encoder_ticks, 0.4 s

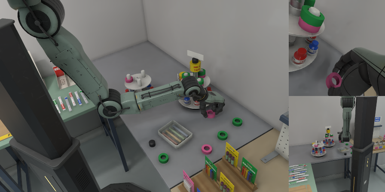R joints 52 11 87 12 -62 -19, 473 -419 79, 1 0 -100, 82 -58 0, 37, tips 19 28 148, 31 85 150, 8 84 149, -13 49 72. Torso joints 797. Base. Camera -360 -655 893, 63 47 -62, 50 -86 -14
2644,2174,3033,2181,1341,1830,37,19,28,148,31,85,150,8,84,149,-13,49,72,797,0,0,2048

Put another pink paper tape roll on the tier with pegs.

2612,2056,3278,2138,1220,1908,22,20,47,144,30,76,148,8,75,146,-13,50,69,797,0,0,2048
